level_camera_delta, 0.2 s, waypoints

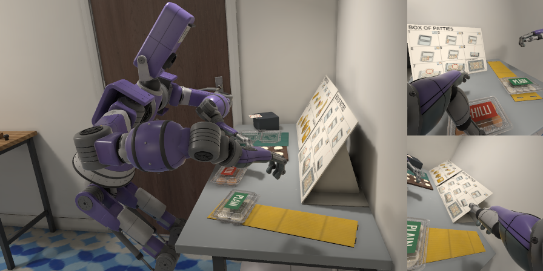R 116 386 782, 27 95 15, 85 -31 43, 0, tips 64 96 80, 23 80 105, 4 84 111, -13 78 106. L 52 456 1176, -14 82 -56, -95 5 31, 96, tips 15 36 106, 21 -130 106, 4 -130 108, -13 -131 104. Base. Camera 545, -3 30 95, 100 9 0

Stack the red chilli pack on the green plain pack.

R500500500t501500499i500500501m500500500r500500499 L499505498500500500500t500498502i500503503m500503503r500503503 B500500500
